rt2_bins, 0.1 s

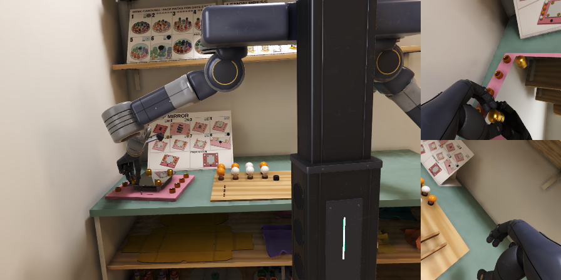R 417 -310 254, 14 3 -99, 96 26 14, 50, tips 15 14 124, 24 79 126, 6 79 125, -10 41 66, -22 39 60. L 472 547 58, 0 -1 -100, -79 -62 1, 24, tips 16 -27 124, 23 -65 125, 6 -67 125, -10 -40 59, -22 -40 53. Base. Camera -800 316 460, 98 -6 -20, -8 -100 -6

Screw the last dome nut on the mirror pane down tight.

0 128 128 128 128 128 128 122 128 128 128 128 128 128 128 128 128 128 128 128 128 128 128 128 128 128 128 128 167 192 128 128 128 128 128 128 128 128 128 128 128 129 128 128 129 128 128 128
